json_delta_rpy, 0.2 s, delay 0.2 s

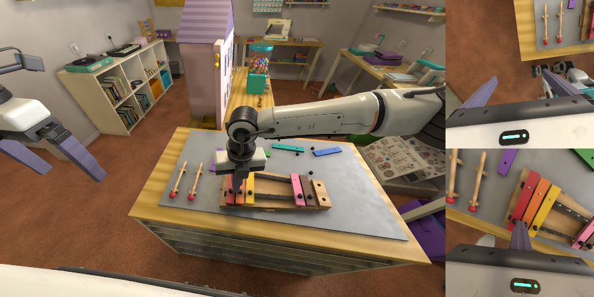R 397 0 87, 0 0 -100, 25 -97 0, 0. L 293 373 259, 0 0 -100, 0 -100 0, 128. Base. Head 8 47. Camera 149 11 534, 68 9 -73, 13 -99 0

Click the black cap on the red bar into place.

{"right": {"position": {"x": -0.3, "y": 1.0, "z": -10.7}}}
